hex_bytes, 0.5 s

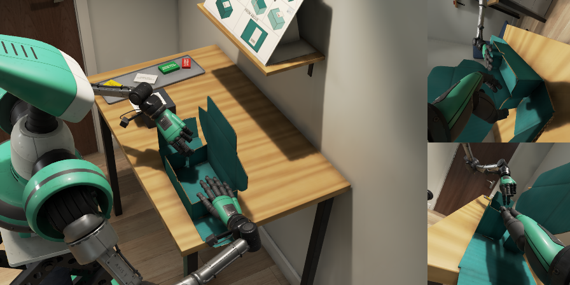R 16 1244 1079, -32 82 47, -28 -55 79, 28, tips 52 105 74, 27 143 97, 4 153 102, -17 145 97, -40 123 85. L -68 1158 1288, 55 80 22, -40 1 92, 49, tips 15 -15 125, 24 -79 125, 6 -79 125, -10 -40 65, -21 -40 59. Base. Camera 1255, 1 66 75, 100 -2 0

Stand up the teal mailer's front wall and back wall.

800800800800800800B438008008008008008008008008008008008008077F48156C094964D8DFBFE7AA6DC800800800800800800800800800800800800800800800800800800
